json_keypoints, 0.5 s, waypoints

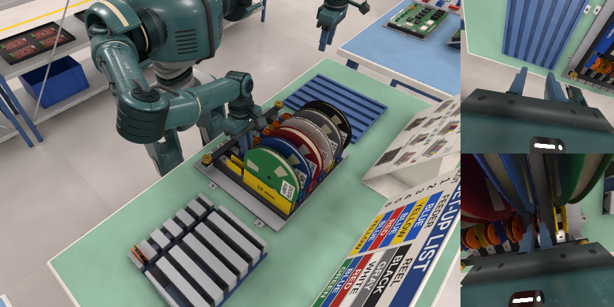R 357 -61 77, 21 0 -98, 0 -100 0, 11. L 321 363 218, 1 1 -100, 11 -99 -1, 40. Base. Camera 733 -545 757, -44 48 -76, 73 68 1
{"right": {"points": [332.3, -61.6, 194.2, 357.4, -45.8, 76.9, 357.4, -76.5, 76.8]}, "left": {"points": [319.7, 362.0, 338.0, 324.0, 333.7, 217.7, 317.6, 393.2, 218.3]}, "base": [0.0, 0.0, 0.000]}

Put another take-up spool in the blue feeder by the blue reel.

{"right": {"points": [332.7, -61.5, 194.0, 358.2, -38.7, 76.7, 358.0, -84.4, 76.7]}, "left": {"points": [319.6, 362.3, 338.5, 323.9, 333.8, 218.3, 317.5, 393.4, 218.9]}}
